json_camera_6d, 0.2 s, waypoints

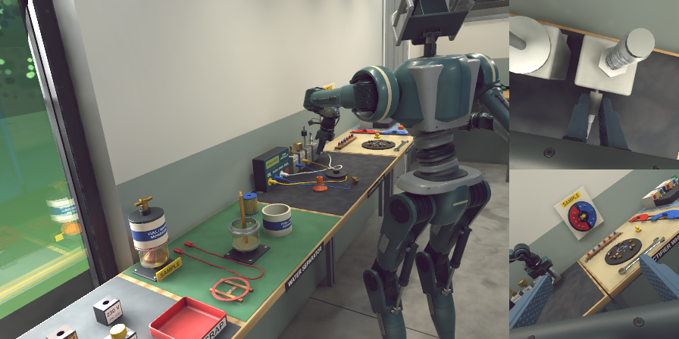R 843 -222 1656, -57 -13 81, 81 9 58, 110. L 327 -91 1870, -19 86 47, 56 -30 77, 14. Base. Camera 567, -10 -95 -31
{"right": {"position": [0.843, -0.222, 1.656], "rotation": [0.148, -0.987, -0.056, 0.810, 0.089, 0.580], "gripper": 0.110}, "left": {"position": [0.327, -0.091, 1.870], "rotation": [-0.807, -0.409, 0.426, 0.560, -0.301, 0.771], "gripper": 0.014}, "base": [0.000, 0.000, 0.000]}

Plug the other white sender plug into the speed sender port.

{"right": {"position": [0.843, -0.222, 1.656], "rotation": [0.148, -0.987, -0.056, 0.810, 0.089, 0.580], "gripper": 0.110}, "left": {"position": [0.316, -0.091, 1.877], "rotation": [-0.807, -0.412, 0.422, 0.558, -0.301, 0.773], "gripper": 0.000}, "base": [0.001, 0.000, 0.000]}
